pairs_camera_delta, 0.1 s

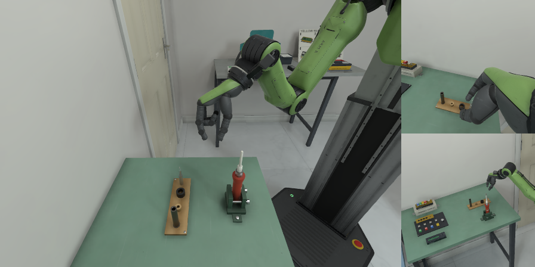R 29 4 450, -2 99 16, -99 -4 9, 11, tips 15 28 125, 15 65 126, 6 44 74, -10 40 66. Base. Camera 473, -2 -82 -57

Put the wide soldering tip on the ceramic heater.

position x=-33 y=+14 z=+32 rotation rx=-2.4 ry=+5.2 rz=+4.0 grip=-1 thumb thumb_x=+0 thumb_y=+0 thumb_z=+0 index index_x=+0 index_y=+0 index_z=+0 middle middle_x=+0 middle_y=+0 middle_z=+0 ring ring_x=+0 ring_y=+0 ring_z=-1 | base forward=+0 left=+0 turn_left=+0.0
